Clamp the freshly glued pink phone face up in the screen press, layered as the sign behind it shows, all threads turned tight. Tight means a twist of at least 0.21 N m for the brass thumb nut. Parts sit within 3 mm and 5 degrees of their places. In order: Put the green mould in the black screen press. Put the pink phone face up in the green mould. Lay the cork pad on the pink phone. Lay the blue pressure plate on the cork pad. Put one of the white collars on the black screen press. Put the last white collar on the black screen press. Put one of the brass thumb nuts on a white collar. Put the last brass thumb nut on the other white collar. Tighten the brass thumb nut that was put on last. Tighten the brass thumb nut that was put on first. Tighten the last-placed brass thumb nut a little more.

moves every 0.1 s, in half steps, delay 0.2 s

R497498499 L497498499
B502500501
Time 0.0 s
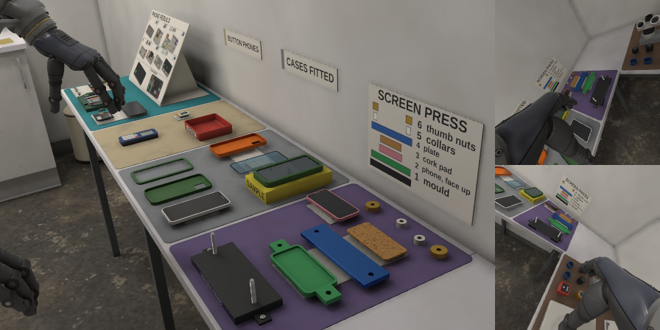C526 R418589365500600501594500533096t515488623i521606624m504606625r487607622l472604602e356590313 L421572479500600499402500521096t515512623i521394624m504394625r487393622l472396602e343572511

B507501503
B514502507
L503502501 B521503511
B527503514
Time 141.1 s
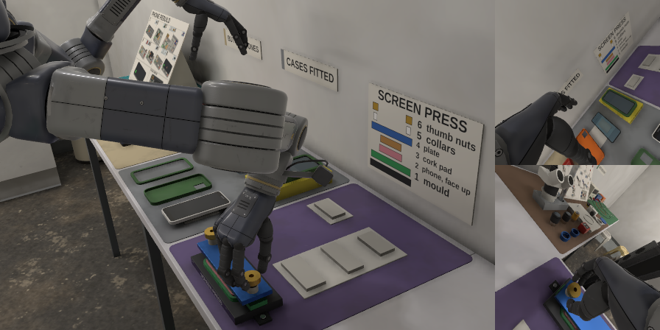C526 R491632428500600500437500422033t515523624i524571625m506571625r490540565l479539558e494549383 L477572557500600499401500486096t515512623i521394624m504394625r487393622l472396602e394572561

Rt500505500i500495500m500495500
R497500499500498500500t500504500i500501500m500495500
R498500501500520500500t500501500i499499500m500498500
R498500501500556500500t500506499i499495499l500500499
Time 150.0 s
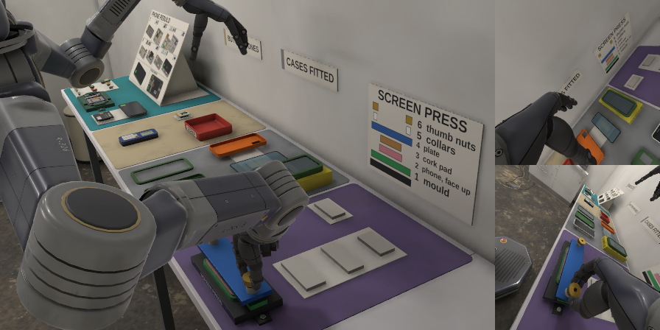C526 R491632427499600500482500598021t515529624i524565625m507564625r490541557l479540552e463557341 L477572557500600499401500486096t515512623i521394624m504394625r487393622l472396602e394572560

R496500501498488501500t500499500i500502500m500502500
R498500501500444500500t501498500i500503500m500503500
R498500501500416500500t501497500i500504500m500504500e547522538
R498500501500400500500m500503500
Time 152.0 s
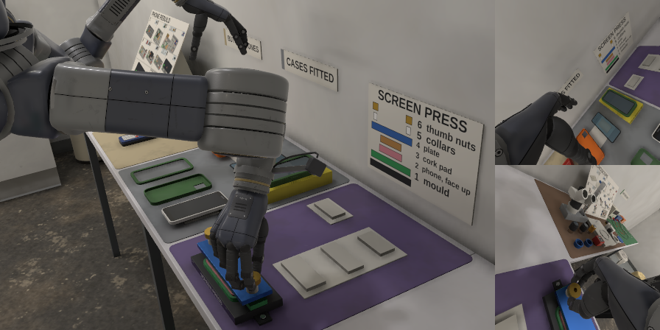C526 R491632427499600500457499410024t515527624i524566626m507566625r490540566l478539560e495548387 L477572557500600499401500486096t515512623i521394624m504394625r487393622l472396602e393572560

Rt501509498i499493499m499495498
R497500499499520498500r500500497l501501497
R497500499499554498500m500494498r500500497e494514481
R497500499502584499500r500500497l500500498
R497500499502600499500m500495498r500500497l500500498e484522448
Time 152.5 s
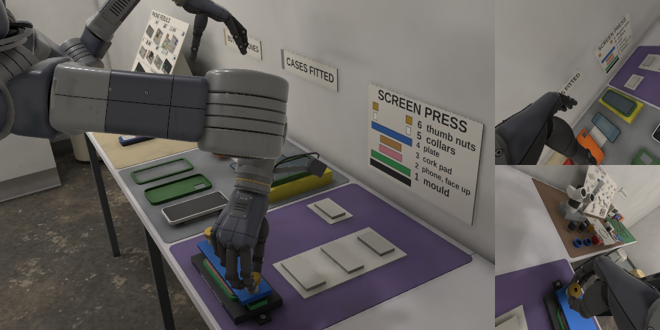C526 R491632427500600499451500413022t515529624i524565626m506566625r490540563l479540557e495548386 L477572557500600499401500486096t515512623i521394624m504394625r487393622l472396602e394572560

R497500499502606499500t501509497i499494498r500500497l500500498
R498500501502608499500e467526429
R498500501501608502500t502511497i499494498m500495498r500501497l500501498
R498498501501608502500t501509498i499495499m500496499l500501498e450518419
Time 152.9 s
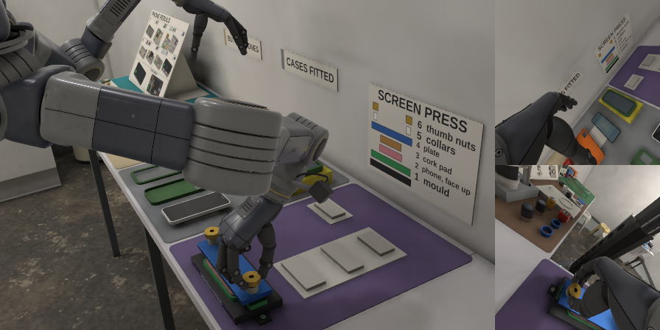C526 R491633427501600500406500467022t515528624i524565626m506565625r490540560l479540554e491553375 L477572557500600499401500486096t515512623i521394624m504394625r487393622l472396602e394572561

R497498499502606499500l500501498
R497500499499606498500r500501499e432510416
R498500501500608500500l500501499
R498498501500608500500e424498430
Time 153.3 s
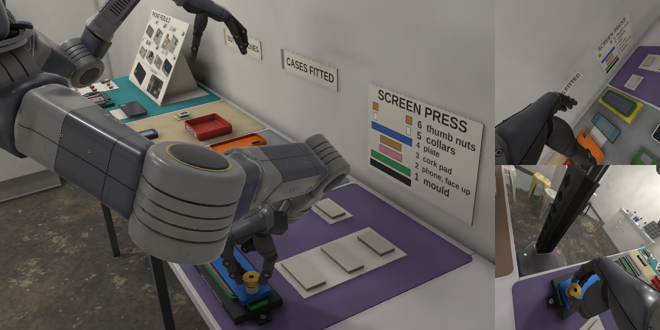C526 R491633427500600500412500547022t515528624i524565626m506565625r490541557l478541552e479557356 L478572557500600499401500486096t515512623i521394624m504394625r487393622l472396602e394572560

R498498501499602498500r499501499
R500500500499594498500e446478456
R500498500502570499500t501505499i500498499m500498499e468474472
R498498501502534499500t501500500i500499500m500499500r501499501
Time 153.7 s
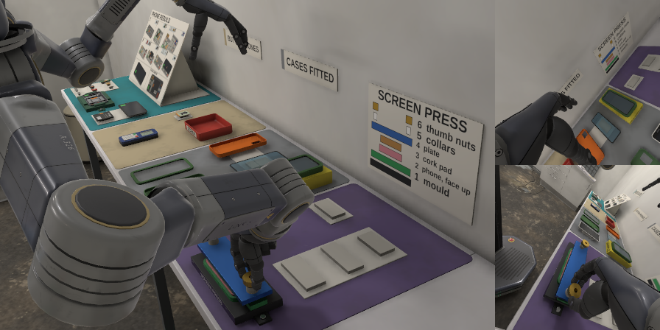C526 R491633427500600499474501596022t514528624i524564625m506565625r490542556l478542551e463557341 L477572557500600499401500486096t515512623i521394624m504394625r487393622l472396602e394572560

R498500501500490500500t500498500i500501500m500501500
R500500500500446500500t500497500i500503500m500503500
R500500500500416500500t500497500i500504500m500504500e547524538
R498498501500400500500t500497500i500504500
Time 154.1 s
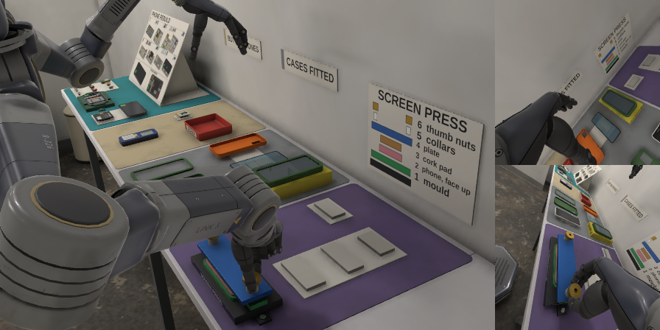C526 R491633427500600500500500600024t514526624i524565626m506566625r490541557l478542551e460554338 L477572557500600499401500486096t515512623i521394624m504394625r487393622l472396602e394572560

R496498501500392500500t500499500i500504500m500502500r500499502l500499501e578508570
R498500501500390500500t501499500r500499504l501498505e581494579
R498498501500392500500m500501500l500499503
R498498501500392500500r499500506l501499505e567486588
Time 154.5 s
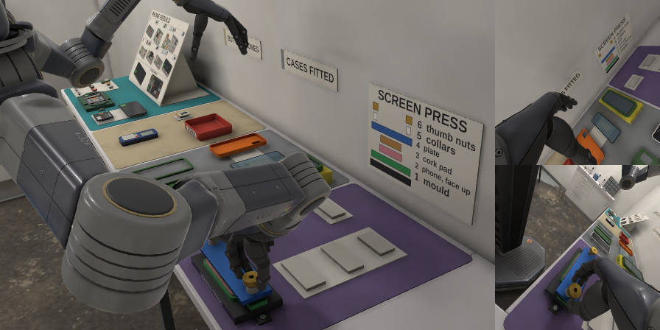C526 R491633427500600500434500575031t514523624i524570626m506570625r491541557l478542551e472558349 L478572557500600499401500486096t515512623i521394624m504394625r487393622l472396602e394572560

R497500499498392501500l500499504
R497500499498392501500e551478591
R497498499500392500500r500500502
R497498499500394500500l501500501e529478573
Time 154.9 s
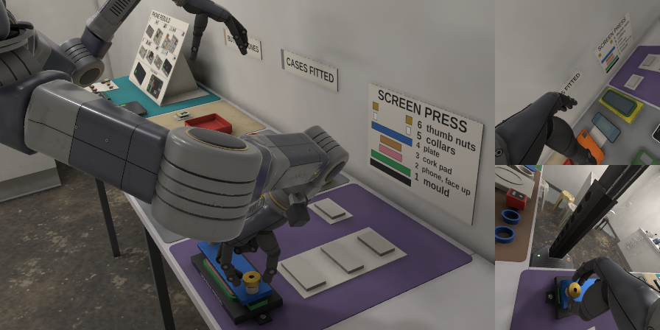C526 R491633427500600500400500501033t515523624i524571626m506571625r490540564l479540557e487555367 L477572557500600499401500486096t515512623i521394624m504394625r487393622l472396602e394572560

R497500499499398498500
R498500501499406498500e517476555
R498500501500432500500t500508500i499494500m500495500
R497498499500468500500t500509500
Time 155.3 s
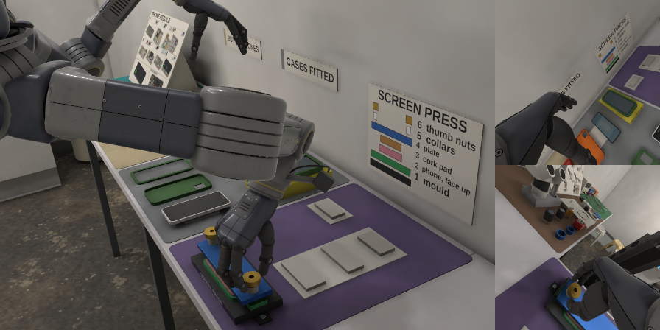C526 R491633427500600500430500428033t515523624i524571626m506571625r490540566l479539559e494550383 L477572557500600499401500486096t515512623i521394624m504394625r487393622l472396602e393572560

R499498498500492500500t500504500i500494500m500495500
R499500498500498500500t500499500i500499500m500495500
R497500499500520500500t501503499i500497499m500498499
R497500499500556500500t501510497i499495498m500497498r500500498l500500499e494516481
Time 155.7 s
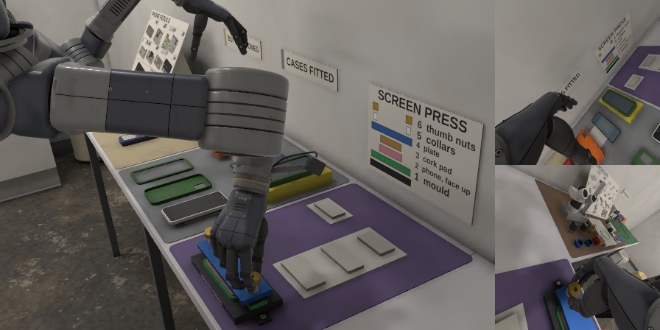C526 R491633428500600500457500410024t515528625i524567626m506566626r490540566l479539559e495547387 L477572557500600499401500486096t515512623i521394624m504394625r487393622l472396602e394572560

R499500498500584500500t502515496i499493498m500495497r500500497l500500497
R499500498502600499500t502515496m500494498r500500497e481526445
R497498497502606499500r500500497l501500497e475520434
R497498497502608499500i499493498r500500497
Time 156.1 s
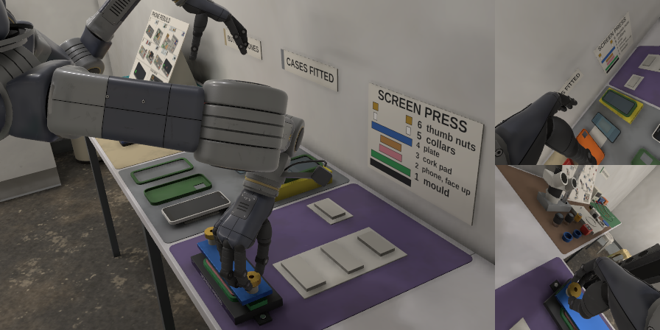C526 R491633428500600499427500432022t514529624i524566625m506565625r490540564l479539558e494551382 L477572557500600499401500486096t515512623i521394624m504394625r487393622l472396602e394572560

R497500499500608500500r500500497l501501498e458522421
R497500499500606500500r500500497l500500498
R496498499502606499500e440516416
R496498499502608499500t503514496r500501497l500500498
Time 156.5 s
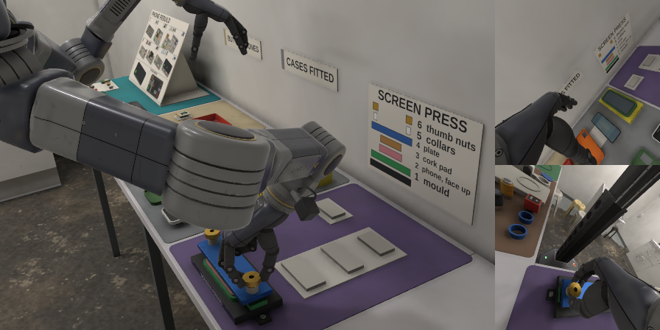C526 R491633427500600500400500507021t514529624i524565625m507565625r490540561l479540555e486555366 L477572557500600499401500486096t515512623i521394624m504394625r487393622l472396602e394572560

R496498499500608500500e426508423
R496498499500608500500e426496431
R496498501502602499500r500501499l500501499
R496500501502594499500e446478456
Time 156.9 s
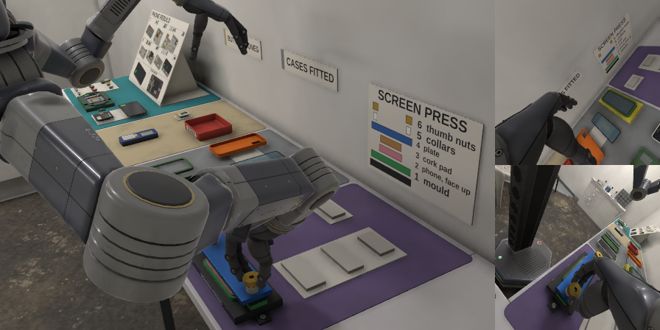C526 R491633427500600499438500578021t514529624i524565625m507565625r490541557l479540552e471558348 L478572557500600499401500486096t515512623i521394624m504394625r487393622l472396602e394572560

R496498501500568500500t501507498i499497499m500497499
R497498503500532500500t499500500i500501500m500501500r500499500l500499501
R497500503499488498500t500499500i500501500m500502500
R496498501499446498500t501498500i500503500m500503500
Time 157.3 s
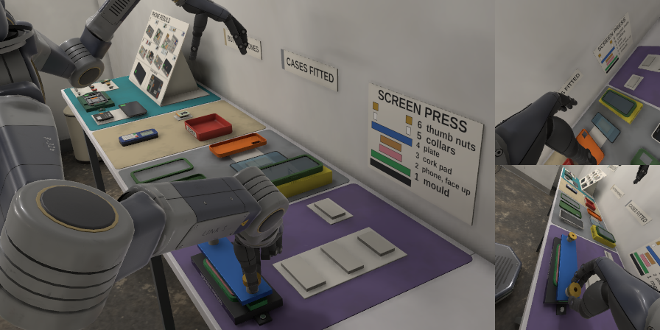C526 R491633427499600500501500600022t514529624i524565625m507565625r490541557l478541551e460554338 L477572557500600499401500486096t515512623i521394624m504394625r487393622l472396602e394572560

R498500501500416500500t501497500i500504500m500504500
R498500501500400500500e568516556
R498500501500392500500m500503500r500499502l501500502
R500498500500392500500t500499500i500501500r500501504l501499504e581494579
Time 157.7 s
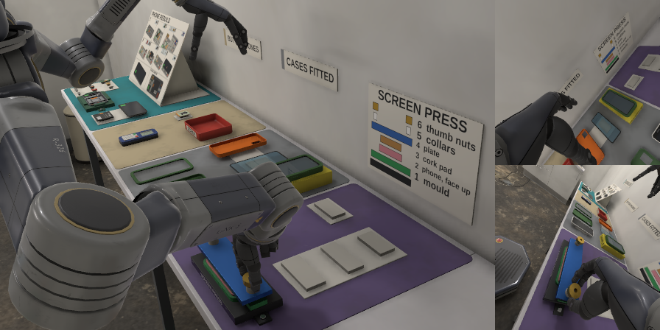C526 R491633427500600500469500595028t515525624i524568625m507568625r491540557l478540552e464558342 L477572557500600499401500486096t515512623i521394624m504394625r487393622l472396602e394572561

R497498499500392500500r500500504
R497498499500392500500r500499503l500500504e570482591
R497500499497392499500r500498503
R497500499499392498500r500500502l500500503e548482588
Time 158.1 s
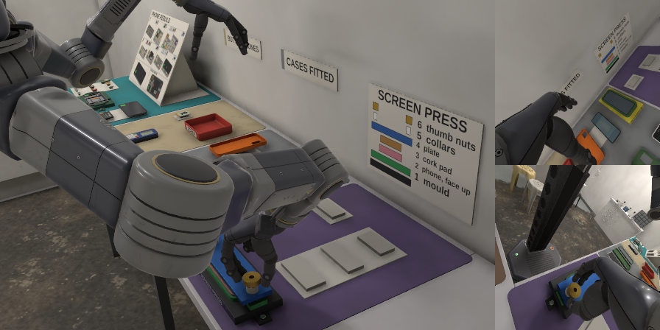C526 R491633427500600501409500542032t515523624i524570625m507571625r491540561l479539556e481557358 L478572557500600499401500486096t515512623i521394624m504394625r487393622l472396602e394572560

R498500501500394500500r500500502
R498500501500394500500e532474576
R497498499500398500500r499500502
R497498499500406500500
